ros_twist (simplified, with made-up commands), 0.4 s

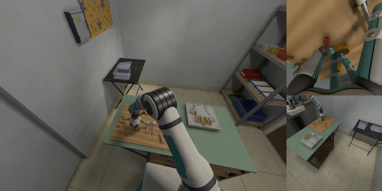R 481 365 858, 0 1 -100, -100 2 0, 3, tips 0 -9 147, 113 -37 129, 6 8 148, -6 8 150, -113 -37 129. Base. Head 11 44. Camera 23 206 1713, 70 14 -70, 20 -98 0

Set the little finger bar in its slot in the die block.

twist: {linear: {x: 0.000, y: 0.002, z: 0.011}, angular: {x: 0.00, y: 0.00, z: 0.00}}
gripper: {position: 0.006}
thumb: {thumb_x: 0.000, thumb_y: 0.034, thumb_z: -0.025}
index: {index_x: -0.020, index_y: 0.006, index_z: 0.018}
middle: {middle_x: -0.020, middle_y: -0.025, middle_z: -0.024}
ring: {ring_x: 0.017, ring_y: -0.024, ring_z: -0.023}
little: {little_x: 0.020, little_y: 0.005, little_z: 0.016}
cmd_vel: {linear: {x: 0.000, y: 0.000}, angular: {z: 0.000}}
head: {pan: 0.00, tilt: 0.00}
